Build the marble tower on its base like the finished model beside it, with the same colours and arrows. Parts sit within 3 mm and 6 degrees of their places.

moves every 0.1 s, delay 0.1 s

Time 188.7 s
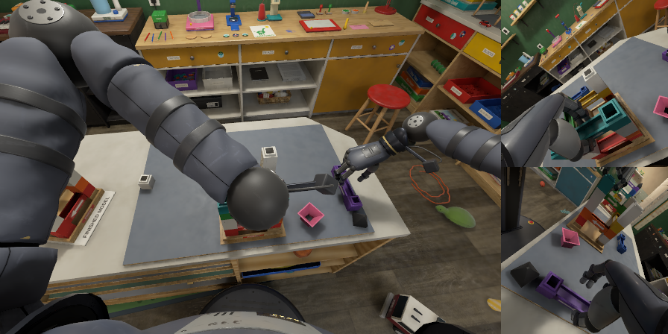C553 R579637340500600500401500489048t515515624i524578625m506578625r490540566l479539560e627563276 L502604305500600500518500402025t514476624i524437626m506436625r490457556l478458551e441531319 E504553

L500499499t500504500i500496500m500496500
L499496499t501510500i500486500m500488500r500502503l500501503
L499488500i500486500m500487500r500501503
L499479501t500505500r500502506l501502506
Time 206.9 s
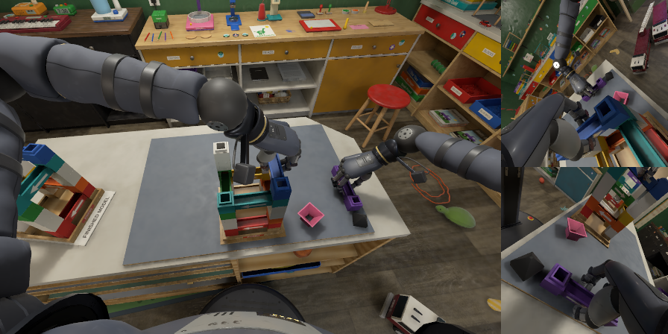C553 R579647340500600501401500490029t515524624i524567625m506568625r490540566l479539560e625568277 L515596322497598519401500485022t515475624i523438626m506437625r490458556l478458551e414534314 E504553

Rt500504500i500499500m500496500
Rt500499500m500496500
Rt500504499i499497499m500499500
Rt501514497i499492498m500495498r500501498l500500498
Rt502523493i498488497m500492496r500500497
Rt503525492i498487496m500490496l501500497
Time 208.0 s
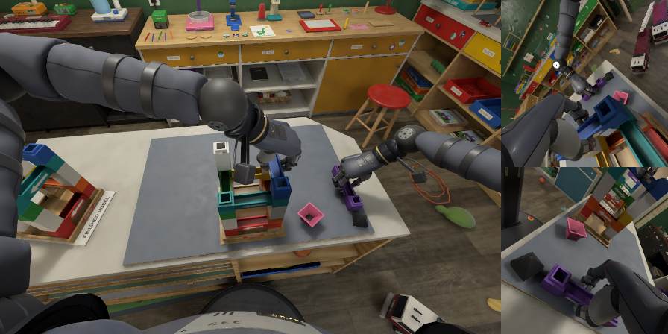C553 R579647340500600501401500490022t515527624i523564625m506565625r491540561l479540555e625568277 L515596322497598519401500485022t515475624i523438626m506437625r490458556l478458551e414534314 E504553

R500477500 L500501500t500499500i500501500m500501500
R499460500r499501498l500501498 Lt500501500i500499500m500499500
R499449500e507478494 L499500500t500502500i500497500m500497500
R492445503499502500500e504477498 Lt500503500i500496500m500496500
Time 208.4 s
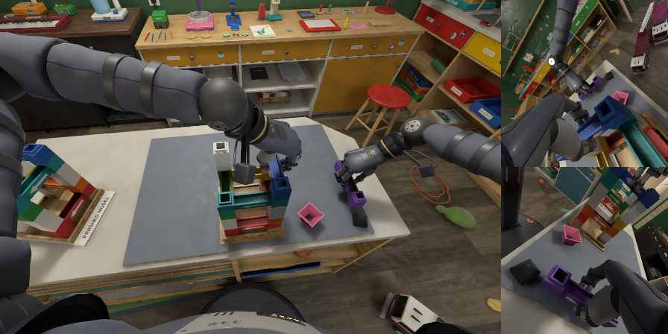C553 R579637340500600501401500490022t515527624i523564625m506565625r490540558l479540553e627564275 L515596322497598519401500485025t514477625i524437626m506436625r490458556l478458551e414534314 E504553

R480448507499507500500r500501499l500501498e501481501 L500499500t500506500i500490500m500492500r500501502l500501501
R470453511500513500500e499482504 L500494500t500513500i500484500m500485500r500501504l500502504
R467457512500519500500 L500485500t501510500i500485500m500486500r500502507l501502506
R467460512500523500500t502524492r500502499 L493477500500499500500r500501506l500500504
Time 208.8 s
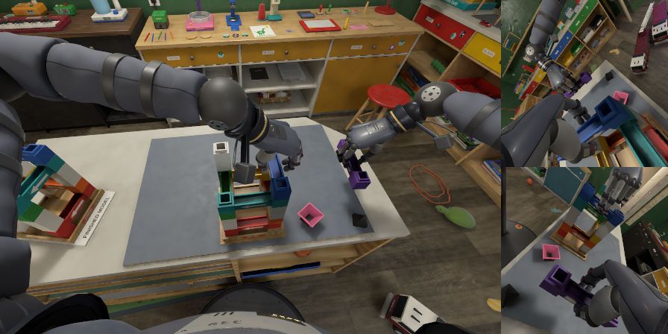C553 R571614342500600501400500500022t515527624i523564625m506565625r490541557l478542551e628555275 L515595322497598519401500485041t514483625i524426626m506427625r490459558l478459552e414534313 E504553

R467461512500525501500 L481472500500497500500t500501500m500496500l501500502
R466461511500526501500 L466475500499492499500r500499503l500500502
R466461511501526500500e492475509 L452484502497484499500r500500502e458494473
R464463510501525500500e488471512 L445492503496477499500r500500502e455498468
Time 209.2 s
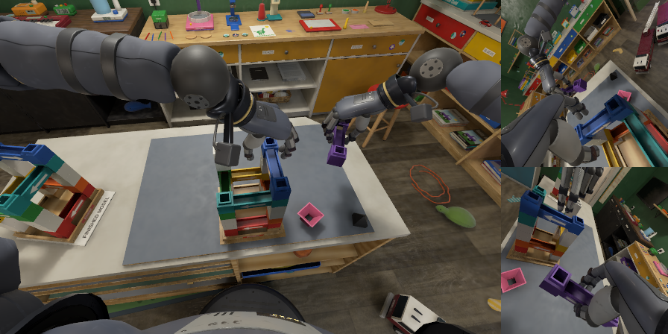C553 R556597348500600500407500536022t514527624i523564625m506565625r490543556l478542551e626547278 L507584322496598519402500479057t515489625i524417626m506418625r490460564l478460557e404529308 E504553

R462465508500525501500 L443496503496475499500l501500501e456504465
R460469503500526501500 L444498503496474498500r500500501l501500501e458508462
R456473498500526500500 L444499503496474498500
R453479492500526500500 L443499502496474498500l500501501
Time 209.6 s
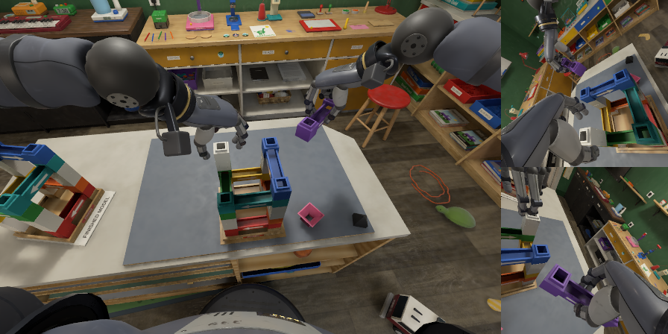C553 R540581351500600501427499569022t514527624i523564625m506565625r490543556l478542551e620534284 L482582323494599511417501445057t515489625i524417626m506418625r490460566l479460558e385531292 E504553

R452486486500526500500 L443498502497474498500
R452493482500526501500 L443498503497474497500
R453498480500526501500 L444498503497475497500
R454502479500523500500e448474520 L445500502498476498500
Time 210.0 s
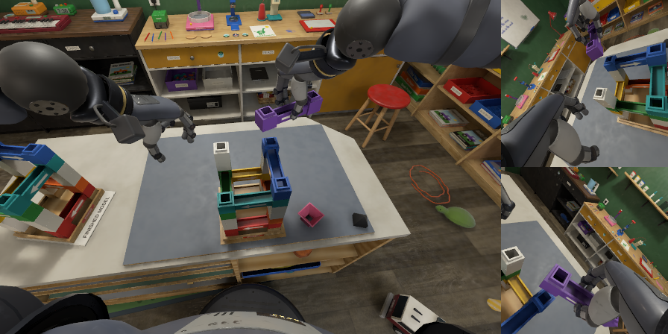C553 R519575345501600501459499591022t514527624i523564625m506565625r490543556l478542551e604520293 L457581323496600503445501416057t515489625i524417626m506418625r490460566l478461559e370539272 E504553

R457506479500518500500e448479517 L448504502499479498500
R465511482500512501500e457491514 L456508502499484498500
R478517488500506501500e472501511 L469513501499491499500
R490517495e485504507 L483514501
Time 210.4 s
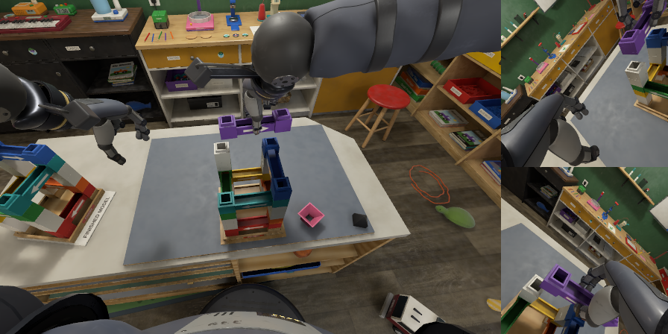C553 R501578336501600501485499599022t514527624i523564625m506565625r490543556l478542551e583512301 L435583324500600500474500403057t515489625i524417626m506418625r490460566l478461559e364549253 E504553

R497509499e494504504 L493507501
Re499501501
hold
hold
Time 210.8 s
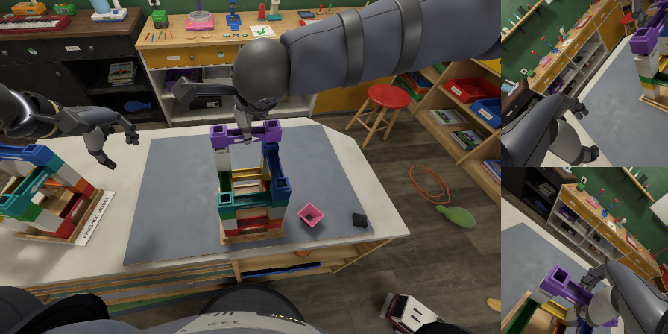C553 R497582335501600501487499599022t514527624i523564625m506565625r490543556l478542551e579513302 L429587324500600500476500403057t515489625i524417626m506418625r490460566l478461559e363552248 E504553

R501504500 L501500500
R501509500500500501500
R500510499
R500509499
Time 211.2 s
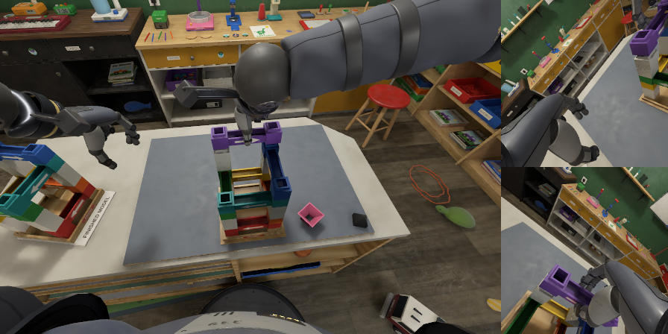C553 R497584335500600501487499599022t514527624i523564625m506565625r490543556l478542551e579514303 L430587324500600500476500403057t515489625i524417626m506418625r490460566l478461559e363552248 E504553

R500508500
R500507500
L500500500
hold
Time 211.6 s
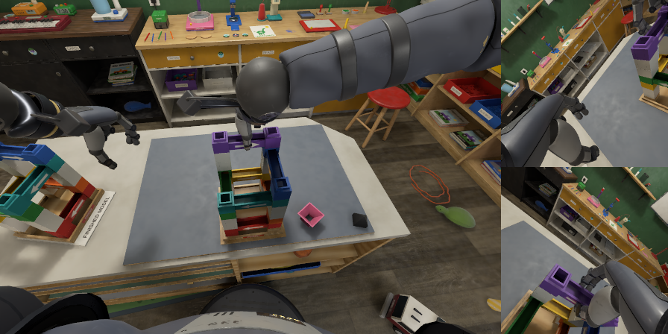C553 R497587335500600502487498599022t514527624i523564625m506565625r490543556l478542551e579516304 L430587324500600500476500403057t515489625i524417626m506418625r490460566l478461559e363552248 E504553

R500503500499500500500
hold
Rt502518495i499490497m500492497
Rt501506499i500496499m500497499
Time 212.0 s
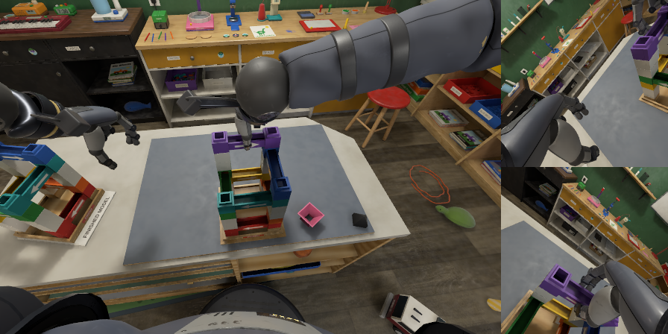C553 R497587335500600501487499599023t514527624i524565626m506565625r490543556l478542551e579516304 L430587324500600500476500403057t515489625i524417626m506418625r490460566l478461559e363552249 E504553

R501502499t500499500i500501500m500501500
R501501499t500498500i500502500m500502500
Rt500497500i500503500m500503500
R500499500t500496500i500504500m500504500
R500497500t500489500i500512500m500511500r500498504l500498504
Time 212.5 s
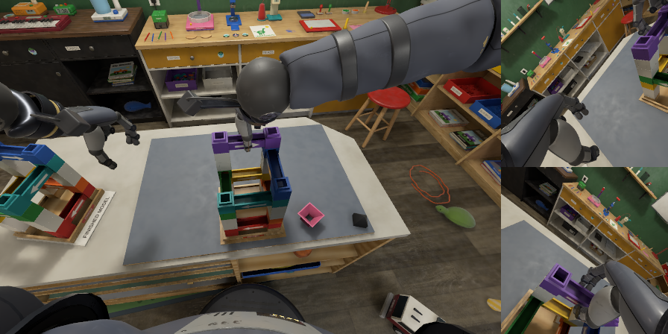C553 R497588334500600501487499599028t514524624i524567626m506568625r490543556l478542551e579516304 L430587324500600500476500403057t515489625i524417626m506418625r490460566l478461559e363552248 E504553

R500489500i500512500m500511500l500499503
R501479500t501493500r500498507l501498506
R505469501r500500504l501499503
R514466501r500500504l500500502e515485485
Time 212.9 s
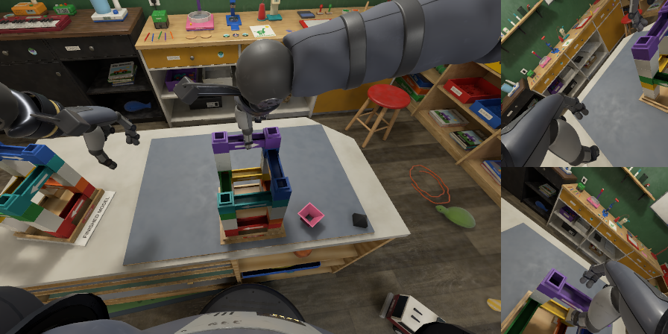C553 R498581335500600501487499599050t515514624i524580626m506579625r490541562l478540555e580514303 L430587324500600500476500403057t515489625i524417626m506418625r490460566l478461559e363552248 E504553

R531475504500502500500l500500502e529491482
R548490507500503500500r500499503l500499502e542502481
R556504508500504500500r500500502l501499503e546511481
R556513508500505500500r500500502e544515480
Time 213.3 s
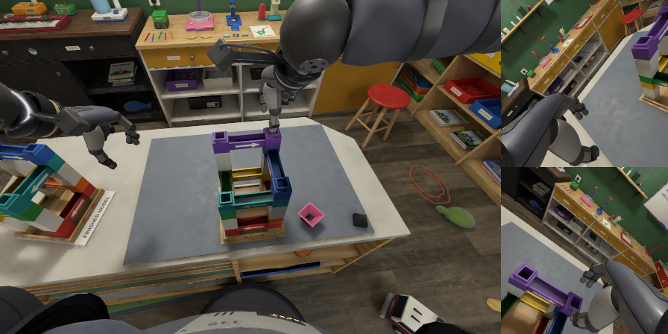C553 R514573337500600501490499600051t515514624i524580626m506579625r490540565l478539558e592512295 L430587324500600500476500403057t515489625i524417626m506418625r490460566l478461559e363552248 E504553

R554519506500505500500e541519479
R552522503500505500500e539521478
R550526498499505500500e536521476
R548530493499505499500
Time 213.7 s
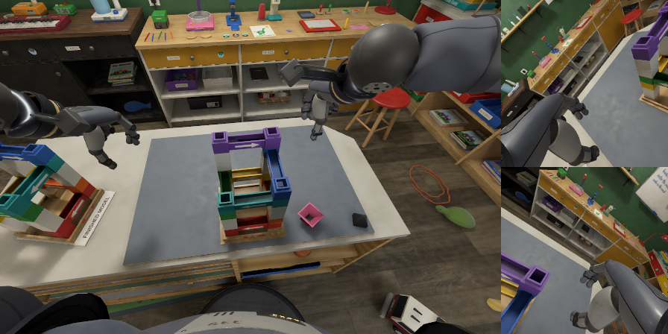C553 R537582339499600501498499600051t515514624i524580626m506579625r490541566l479539560e611520286 L430587324500600500476500403057t515489625i524417626m506418625r490460566l478461559e363552248 E504553

R544534487500505499500
R540536482500505500500
R536538477500505500500
R533540475500505499500
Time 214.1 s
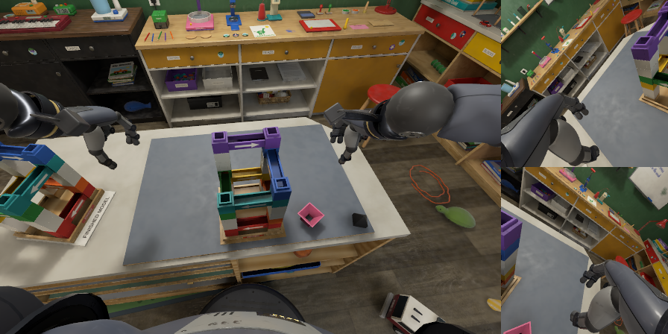C553 R556597333499600500506500600051t515514624i524580626m506579625r490541566l479539560e626531274 L430587324500600500476500403057t515489625i524417626m506418625r490460566l478461559e363552248 E504553

R531540474500505499500
R531540474500505500500
R531541474500505500500
R530541474499504500500e513529461
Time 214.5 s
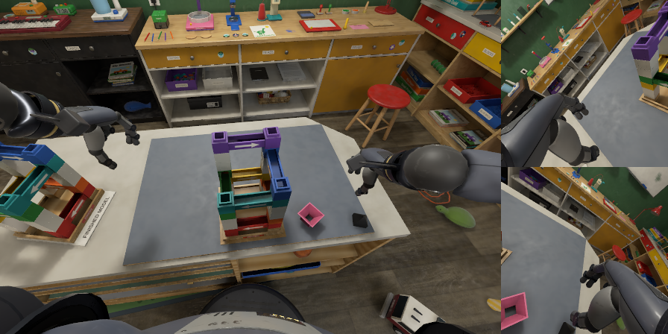C553 R571615322500600501513499599051t515514624i524580626m506579625r490541566l479539560e635544259 L430587324500600500476500403057t515489625i524417626m506418625r490460566l478461559e363552248 E504553

R526538477499503500500
R522535482500503500500
R515531488
R509525492
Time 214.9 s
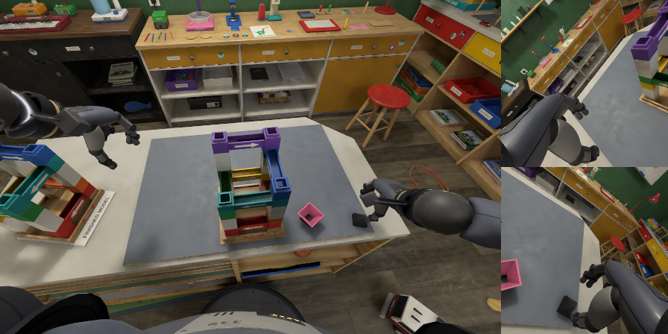C553 R581632313500600500518500598051t515514624i524580626m506579625r490541566l479539560e639554245 L429587324500600500476500403057t515489625i524417626m506418625r490460566l478461559e363552248 E504553

R504514496
hold
R500500500
hold
hold
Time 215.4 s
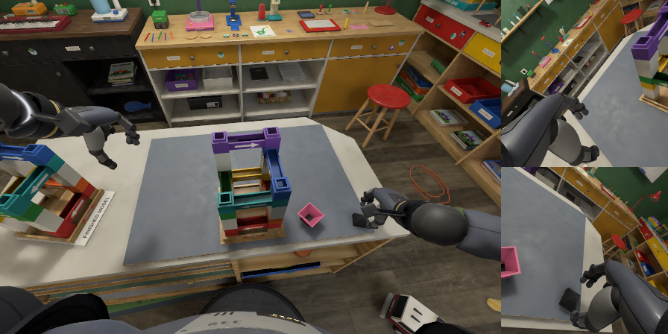C553 R583637311500600500518500598051t515514624i524580626m506579625r490541566l479539560e639555243 L430587324500600500476500403057t515489625i524417626m506418625r490460566l478461559e363552248 E504553

hold
R499515501500501499500t500505500i500495500m500495500
R499529502e496512518
R500528502500501500500t500505500i500495500m500495500e497513513
R500518501t500504500i500494500m500495500e498509507
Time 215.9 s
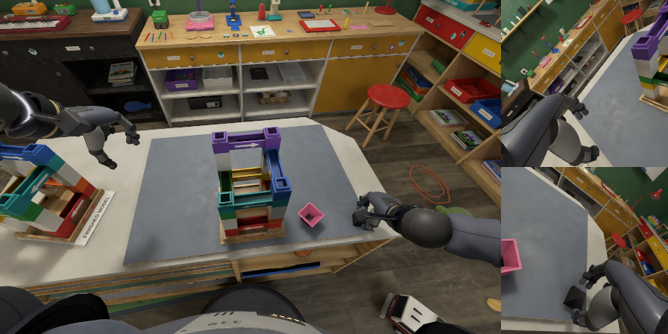C553 R583645311501600500519500598043t515518624i524576626m506575625r490541566l479539560e639557247 L430587324500600500476500403057t515489625i524417626m506418625r490460566l478461559e363552248 E504553

R500508500t500504500i500494500m500495500e498505504
R500502499t500504500i500494500m500495500e500500501
Rt500504500i500494500m500495500
Rt500501500i500498500m501500500
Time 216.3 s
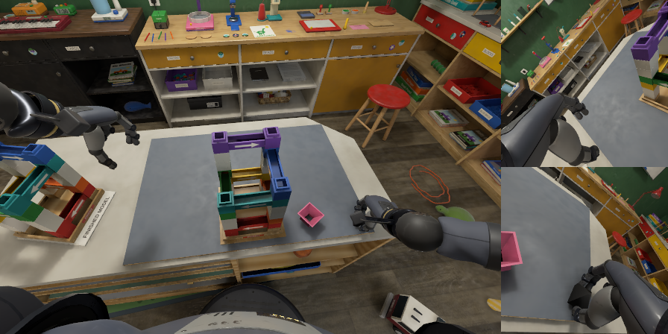C553 R583648312500600500519500598034t515521625i524570626m506570625r490541566l479539560e638560250 L430587324500600500476500403057t515489625i524417626m506418625r490460566l478461559e363552249 E504553

Rt500510498i499495499m500497499r500500498l500500499
Rt501520495i499492497m500493497r500500497l500500497
Rt502525493i498488496m499489496l501500497
Rr500500497
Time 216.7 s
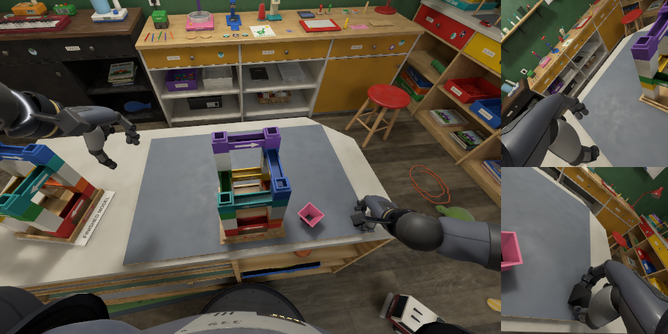C553 R583648312500600500519500598031t515523624i524569625m506569625r490541564l479539558e638560249 L430587324500600500476500403057t515489625i524417626m506418625r490460566l478461559e363552248 E504553

Rt503524493i498486497m500488496r500500497l501501497
Rm500488496
R500497500r500500497l500500498
R499483500r500500497l500500498
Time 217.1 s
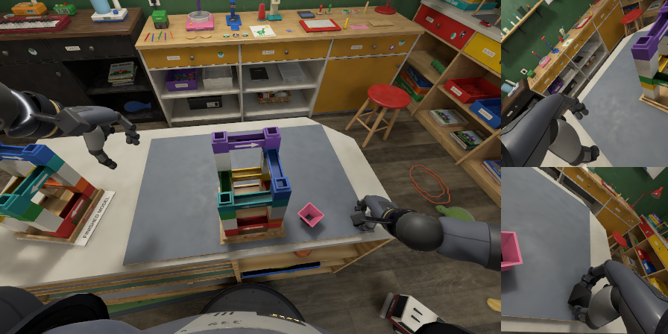C553 R583648312500600500519500598030t515523624i523568626m506569625r490541561l479540554e638560249 L430587324500600500476500403057t515489625i524417626m506418625r490460566l478461559e363552248 E504553

R497466501
R488455504500499500500i499487496r499501497l500501498
R478450508500498500500
R470451512499497500500
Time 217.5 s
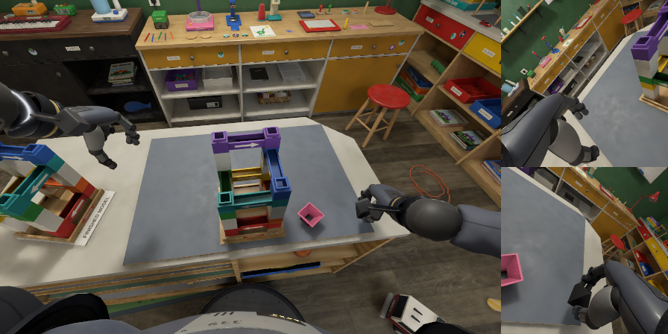C553 R579632313500600501519499598030t515523624i524568626m506569625r490541558l479540552e639557246 L429586324500600500476500403057t515489625i524417626m506418625r490460566l478461559e363552249 E504553

R464455514499495500500e492487537
R460457514500494500500r500501499l500501499e488483544 Le500499500
R459458515500494500500e482480547
R459459515500494499500e480478546
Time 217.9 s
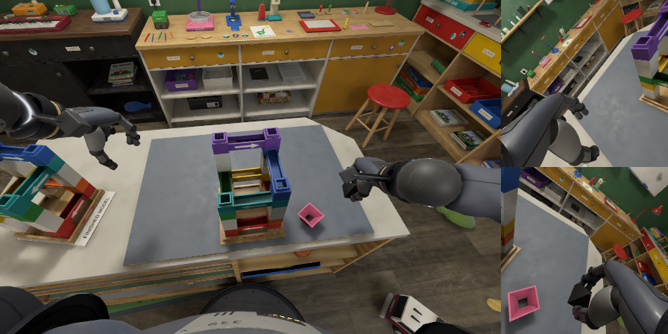C553 R563612319500600500511500599030t515523624i524568626m506569625r490542557l478541551e635551260 L430587324500600500476500403057t515489625i524417626m506418625r490460566l478461559e363552248 E504553

R459459515500494500500e475476543
R458459515500494500500e474473539
R458459516500494500500
R459459516500494500500
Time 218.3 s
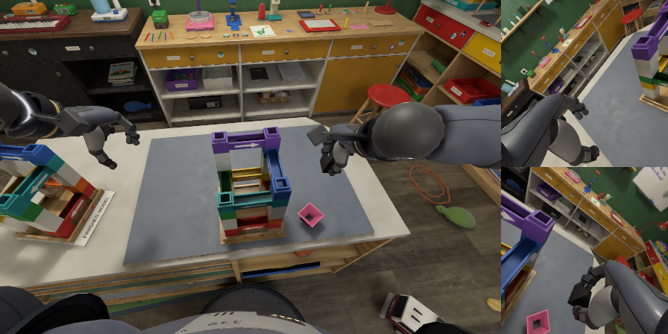C553 R545594325501600500502500600030t515523624i524568626m506569625r490542556l478541551e624540279 L430586324500600500476500403057t515489625i524417626m506418625r490460566l478461559e363552248 E504553

R459459515500494500500
R459460515500493500500
R458462515500494501500e465475521
R459472515500495501500e464479519
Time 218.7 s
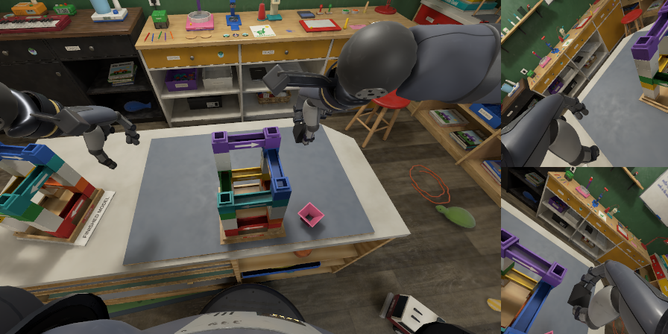C553 R526576332501600500492500600030t515523624i524568626m506569625r490542556l478541551e610529292 L430586324500600500476500403057t515489625i524417626m506418625r490460566l478461559e363552248 E504553

R462486514
R475505509501498500500
R489518504
R498515501
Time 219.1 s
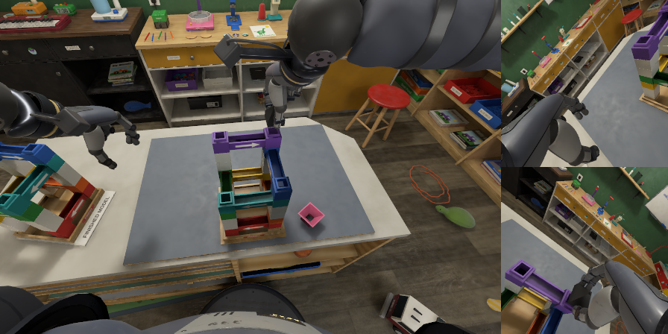C553 R513573337502600500488500599030t515523624i524568626m506569625r490542556l478541551e596524300 L430587324500600500476500403057t515489625i524417626m506418625r490460566l478461559e363552248 E504553

hold
hold
hold
R501504500500500501500
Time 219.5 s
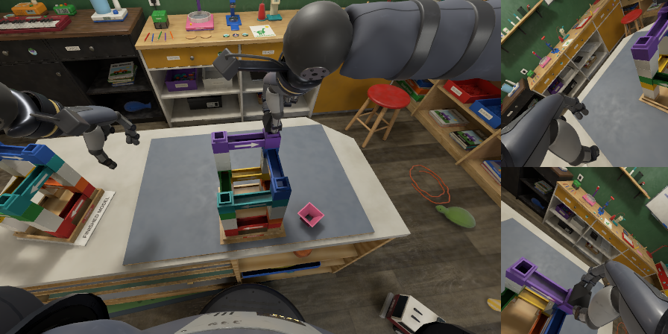C553 R512575337501600500488500599030t515523624i524568626m506569625r490542556l478541551e595526301 L430586324500600500476500403057t515489625i524417626m506418625r490460566l478461559e363552248 E504553

R502508500499501502500
R502509500
R501509500500500500500
R500508500
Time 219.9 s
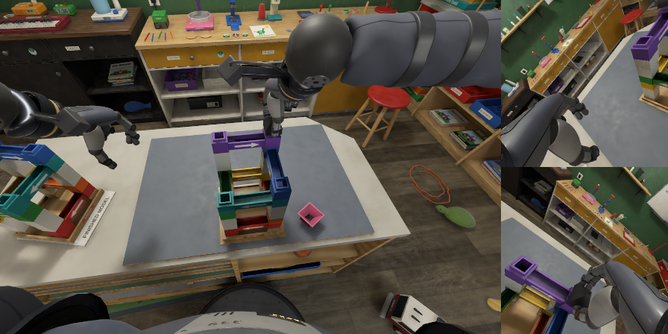C553 R512578337500600500488500599030t515523624i524568626m506569625r490542556l478541551e596527301 L429586324500600500476500403057t515489625i524417626m506418625r490460566l478461559e363552248 E504553

R499507500
hold
hold
hold
Rt503519495i499490497m499491497r500501499
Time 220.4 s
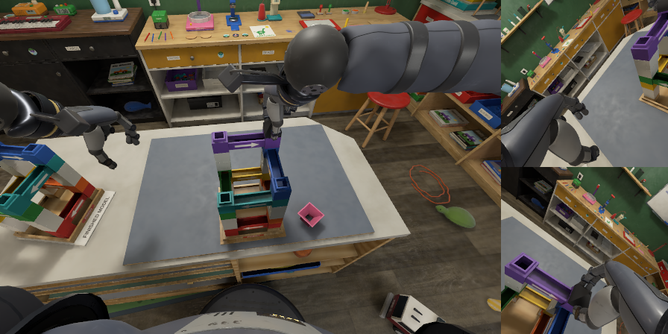C553 R512580337500600500488500599030t515523624i524568625m506568625r490542556l478541551e596529302 L430586324500600500476500403057t515489625i524417626m506418625r490460566l478461559e363552248 E504553

R500501500t501506499i500497499m500497499r500501500
Rt500499500i500501500m500501500r500499500
R500500499t500498500i500502500m500502500r500499500
Rt500497500i500503500m500503500
R500497500t500496500i500504500m500504500
R500489500t500489500i500513500m500512500r500499502l500500503
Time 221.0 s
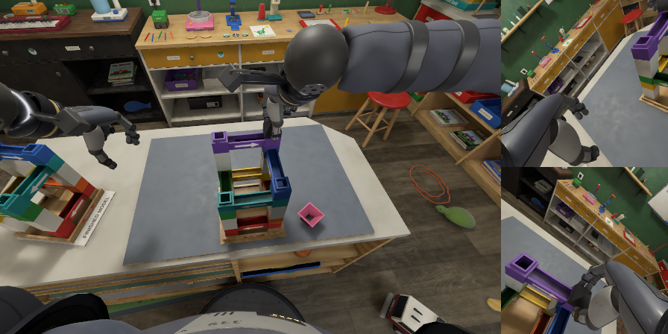C553 R512580337500600500488500599036t515520624i524570625m506571625r490542556l478541551e596529302 L430586324500600500476500403057t515489625i524417626m506418625r490460566l478461559e363552248 E504553

R501479500t500484500i500519500m500518500r500499506l500499503
R504469501500499500500t500487500i500515500r500499505l501498506e503484492
R511465501500498500500t500493500l500499504e509484488
R528480503500495500500r500500502l500500503e527499482
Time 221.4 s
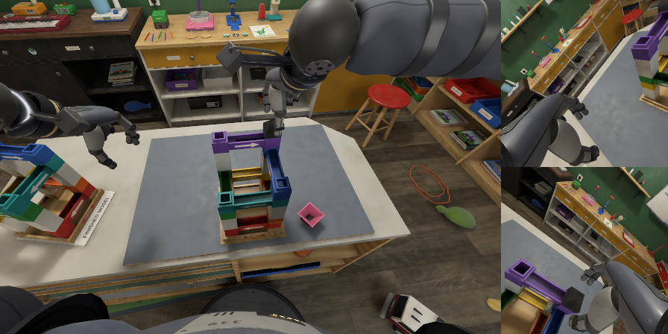C553 R513572337500600500488500599067t515506624i524588626m506587625r490541561l478540554e597525300 L430586324500600500476500403057t515489625i524417626m506418625r490460566l478461559e363552248 E504553

R545502505500492500500r500500502l500500502e542516475
R549522504500490500500r500500502e546527472
R544535499500489500500r500500502e542531471
R533544492500488500500r500500502l500500501e535531472
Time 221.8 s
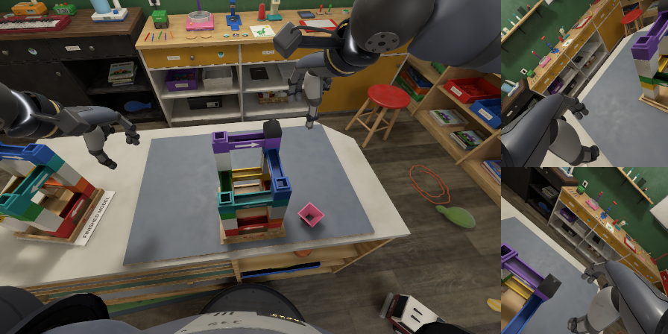C553 R529571339500600500477500597071t515503624i524590626m506590625r490540563l478540558e612529290 L429586324500600500476500403057t515489625i524417626m506418625r490460566l478461559e363552248 E504553

R524548485500488500500r500500502
R516550479500488500500
R510551476500489500500l501500501
R506551475500489500500
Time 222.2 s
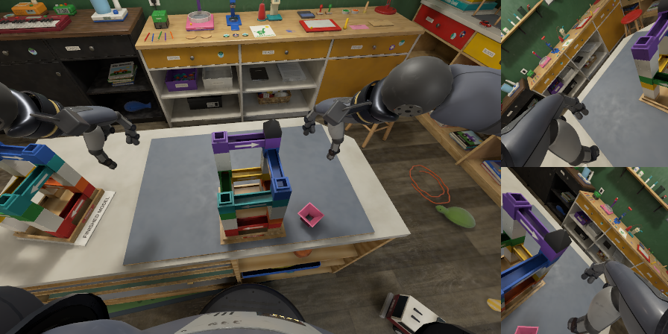C553 R541591333500600500459500591071t515503624i524590626m506590625r490540566l478540559e626543278 L430587324500600500476500403057t515489625i524417626m506418625r490460566l478461559e363552248 E504553

R504551474500488500500
R503551474500488500500e508519484
R503550475500489500500
R503546478500491500500
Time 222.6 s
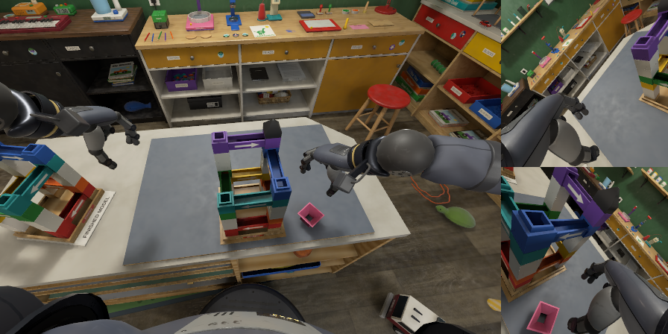C553 R543615321500600500443500582071t515503624i524590626m506590625r490540566l479539560e631554270 L430587324500600500476500403057t515489625i524417626m506418625r490460566l478461559e363552248 E504553

R503542482500493500500
R502535487500496500500
R501527492
R500515497
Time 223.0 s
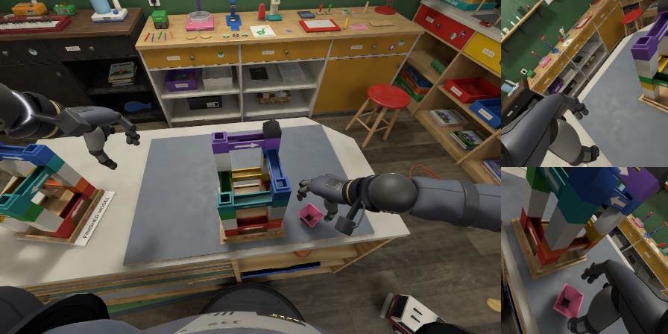C553 R544633313500600500435500576071t515503624i524590626m506590625r490540566l479539560e632562266 L430587324500600500476500403057t515489625i524417626m506418625r490460566l478461559e363552248 E504553

hold
hold
hold
hold
R500512500500499500500t500504500i500496500m500496500
